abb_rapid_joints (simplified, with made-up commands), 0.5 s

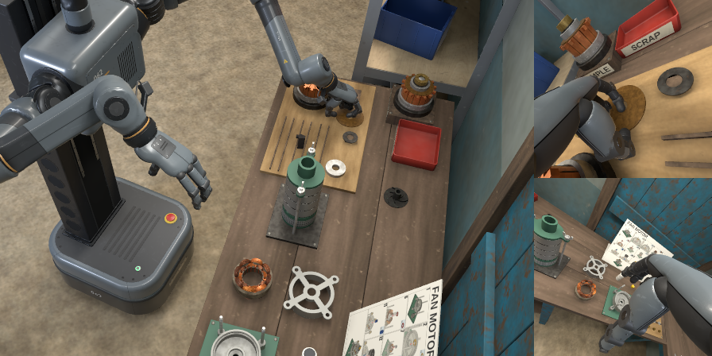R joints 40 102 -1 128 97 -85 48, 477 -289 1185, 0 0 -100, 100 0 0, 96, tips 17 -13 122, 29 106 123, 6 107 125, -18 107 121. L joints 82 74 -113 96 48 -47 101, 648 385 811, 0 0 -100, -83 -56 0, 15, tips 17 -24 108, 26 -67 109, 6 -44 67, -13 -41 59. Torso joints 589. Base. Camera 877 -877 2143, -20 56 -80, 91 41 5
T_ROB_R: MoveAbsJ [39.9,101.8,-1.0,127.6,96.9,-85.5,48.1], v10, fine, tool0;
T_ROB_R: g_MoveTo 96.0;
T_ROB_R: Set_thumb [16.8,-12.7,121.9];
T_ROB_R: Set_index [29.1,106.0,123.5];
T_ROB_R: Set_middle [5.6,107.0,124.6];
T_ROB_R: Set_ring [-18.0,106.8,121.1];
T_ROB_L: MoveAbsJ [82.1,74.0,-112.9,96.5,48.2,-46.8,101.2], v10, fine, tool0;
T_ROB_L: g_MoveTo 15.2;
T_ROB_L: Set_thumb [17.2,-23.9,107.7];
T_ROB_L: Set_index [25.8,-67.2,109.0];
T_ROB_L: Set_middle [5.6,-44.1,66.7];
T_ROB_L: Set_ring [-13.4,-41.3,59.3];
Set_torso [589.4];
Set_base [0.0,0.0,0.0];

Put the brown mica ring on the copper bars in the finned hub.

T_ROB_R: MoveAbsJ [40.2,101.7,-1.2,127.6,96.9,-85.5,48.1], v10, fine, tool0;
T_ROB_L: MoveAbsJ [83.6,81.3,-112.7,105.7,44.7,-41.0,90.7], v80, fine, tool0;
T_ROB_L: g_MoveTo 0.4;
T_ROB_L: Set_thumb [17.7,-26.1,106.8];
T_ROB_L: Set_index [25.8,-63.3,107.8];
T_ROB_L: Set_middle [5.6,-44.2,65.0];
T_ROB_L: Set_ring [-13.3,-42.2,57.5];
